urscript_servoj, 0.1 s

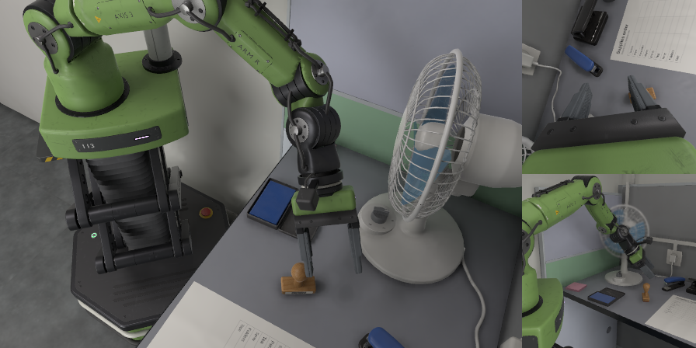R joints -51 62 4 76 36 10 -123, 497 367 118, 67 0 -74, -27 -93 -24, 66. Torso joints 170. Camera 774 181 711, -63 16 -76, 24 97 0
servoj([-0.8941, 1.0835, 0.0657, 1.3340, 0.6283, 0.1682, -2.1514])
rq_move(76)
set_torso([0.170])

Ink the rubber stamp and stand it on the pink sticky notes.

servoj([-0.8955, 1.0264, 0.0888, 1.4749, 0.6498, 0.1312, -2.0847])
rq_move(33)
